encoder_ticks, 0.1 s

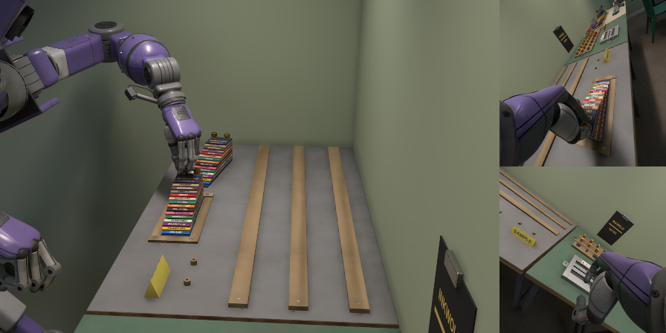R joints 132 117 -85 130 -94 67 -165, 349 -432 123, 0 0 -100, 100 0 0, 16, tips 17 25 107, 17 69 108, 6 44 74, -10 40 66. L joints 147 69 -117 126 93 -45 4, 452 167 82, 1 -1 -100, -62 78 -1, 7, tips 15 -36 124, 23 -58 126, 6 -57 125, -10 -43 56. Torso joints 354. Base. Camera 706 -1086 558, -7 93 -35, 100 8 0
3547,3378,1078,3529,981,2815,166,16,17,25,107,17,69,108,6,44,74,-10,40,66,3718,2833,718,3481,3102,1538,2094,7,15,-36,124,23,-58,126,6,-57,125,-10,-43,56,354,0,0,2048

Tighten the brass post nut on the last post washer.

3547,3378,1079,3529,982,2816,166,16,17,25,107,17,68,108,6,44,74,-10,40,66,3590,2811,856,3374,3331,1453,1688,0,14,-45,122,22,-52,124,6,-54,123,-10,-42,57,353,0,0,2048
